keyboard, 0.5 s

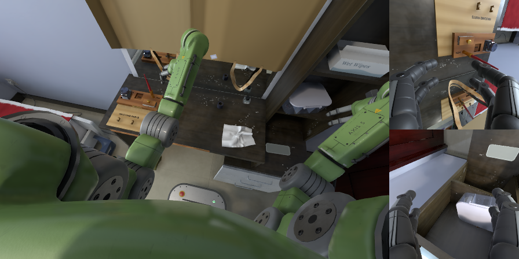R 596 469 293, 46 84 29, -88 46 9, 126, tips 18 -74 147, 18 74 147, -18 74 147, -18 -74 147. L -112 539 523, -44 88 17, -86 -47 18, 58, tips 18 37 147, 18 -37 147, -18 -37 147, -18 37 147. Base. Camera 763, 0 89 45, 100 0 0

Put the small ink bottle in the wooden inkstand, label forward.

L> d56 r5 s30 k10 e32 j15
